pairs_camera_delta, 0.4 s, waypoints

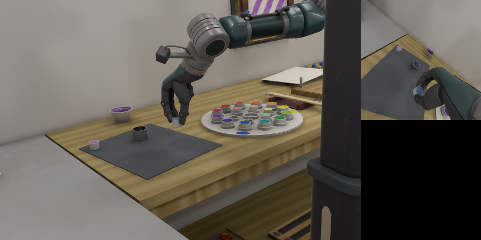R -6 -6 953, 6 95 31, -59 -22 78, 17, tips 15 31 124, 24 64 126, 6 63 125, -10 40 58, -21 40 52. Base. Camera 372, -7 -95 -31

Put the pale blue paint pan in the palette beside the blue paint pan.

position x=+77 y=-22 z=+52 rotation rx=+0.2 ry=+2.5 rz=+0.7 grip=-15 thumb thumb_x=+1 thumb_y=+14 thumb_z=-4 index index_x=-1 index_y=-7 index_z=-2 middle middle_x=+0 middle_y=-7 middle_z=-2 ring ring_x=-1 ring_y=+1 ring_z=-1 little little_x=+0 little_y=+0 little_z=+0 | base forward=+0 left=+0 turn_left=+0.0
